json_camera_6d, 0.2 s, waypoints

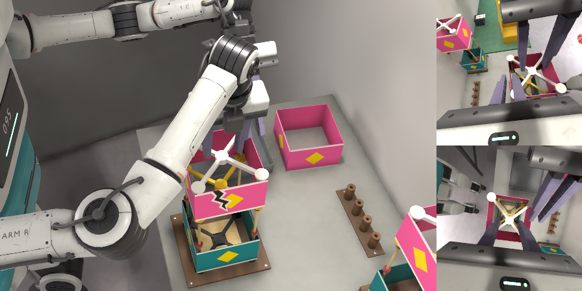R 9 4 1042, -6 52 85, 97 -18 18, 51. L 71 -29 1079, 17 98 13, -97 19 -18, 16. Base. Camera 1170, 1 -64 -77
{"right": {"position": [0.009, 0.004, 1.042], "rotation": [-0.247, -0.835, 0.491, 0.967, -0.183, 0.176], "gripper": 0.051}, "left": {"position": [0.071, -0.029, 1.079], "rotation": [0.196, 0.093, -0.976, -0.966, 0.189, -0.176], "gripper": 0.016}, "base": [0.000, 0.000, 0.000]}

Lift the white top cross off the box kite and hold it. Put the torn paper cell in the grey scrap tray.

{"right": {"position": [0.009, 0.004, 1.042], "rotation": [-0.247, -0.837, 0.488, 0.967, -0.184, 0.175], "gripper": 0.051}, "left": {"position": [0.071, -0.029, 1.079], "rotation": [0.196, 0.092, -0.976, -0.966, 0.190, -0.176], "gripper": 0.016}, "base": [0.000, 0.000, 0.000]}
